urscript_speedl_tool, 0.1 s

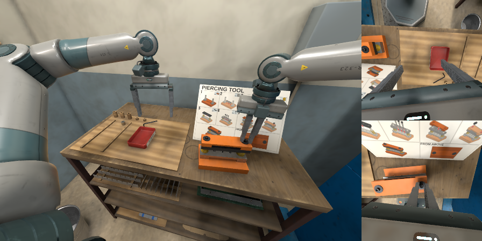R 258 322 355, 0 100 0, 94 0 -35, 18. L -111 269 460, 0 100 0, -100 0 3, 128. Base. Head 22 33. Camera 462, 0 55 83, 100 0 0

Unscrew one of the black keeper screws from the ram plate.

speedl(in_tool([0.005, 0.003, 0.015, 0.00, 0.00, 0.00]), a=5) # right
rq_move(220) # right
speedl(in_tool([0.000, 0.000, 0.000, 0.00, 0.00, 0.00]), a=5) # left
rq_move(0) # left
set_base([0.000, 0.000, 0.00])
set_head([0.00, 0.00])
